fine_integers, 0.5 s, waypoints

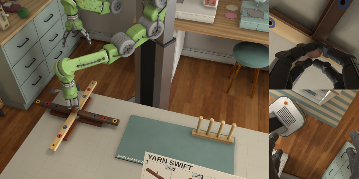R 337 -188 1065, 4 4 -100, 84 -54 2, 126, tips 18 -74 147, 18 74 147, -18 74 147, -18 -74 147. L 581 116 953, 0 0 -100, -52 -86 0, 0, tips 19 11 147, 18 -3 144, -18 -10 147, -18 5 145. Base. Camera 968 1012 1991, -47 -52 -71, -74 68 -1
33658,-18789,106503,-27459,-15011,-884,12610,1843,-7383,14668,1842,7364,14674,-1842,7364,14674,-1842,-7364,14673,58131,11605,95286,30260,-8435,67,0,1871,1075,14702,1842,-276,14398,-1842,-1000,14685,-1842,519,14463,0,0,0

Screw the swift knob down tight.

33559,-18771,106542,-27457,-15012,-891,12610,1842,-7381,14669,1842,7362,14675,-1842,7362,14675,-1842,-7362,14675,58143,11664,95438,30335,8242,54,365,1866,1020,14684,1842,-900,14677,-1842,-995,14692,-1842,930,14649,-1,4,2
